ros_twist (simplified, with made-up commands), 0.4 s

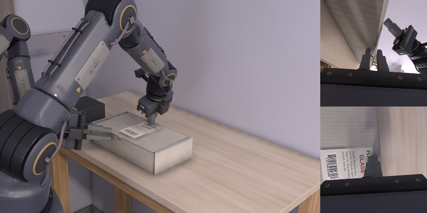R 608 5 88, 24 43 -87, 96 0 26, 0. L 458 42 72, 77 -61 -16, 20 0 98, 14. Base. Camera -261 -896 598, 67 66 -35, 71 -70 2

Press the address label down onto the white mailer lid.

right_twist: {linear: {x: -0.098, y: 0.000, z: -0.003}, angular: {x: 0.01, y: -0.01, z: -0.01}}
right_gripper: {position: 0.000}
left_twist: {linear: {x: 0.005, y: 0.000, z: -0.004}, angular: {x: 0.01, y: 0.01, z: 0.00}}
left_gripper: {position: 0.014}
cmd_vel: {linear: {x: 0.000, y: 0.000}, angular: {z: 0.000}}
